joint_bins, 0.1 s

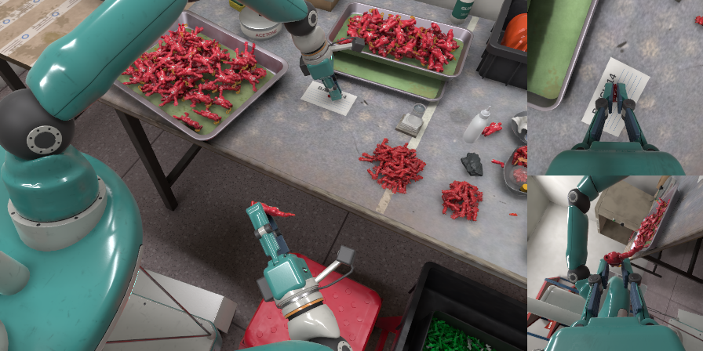R joints -19 88 53 67 99 114, 414 215 939, -68 72 13, 22 38 -90, 21. L joints 57 48 71 16 28 120, 446 679 782, 41 10 -91, 23 -97 0, 6. Torso joints 542. Camera 534 -50 1501, -21 50 -84, 94 33 -4

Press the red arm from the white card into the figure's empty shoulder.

128 128 127 128 128 129 3 129 124 130 142 134 112 0 128
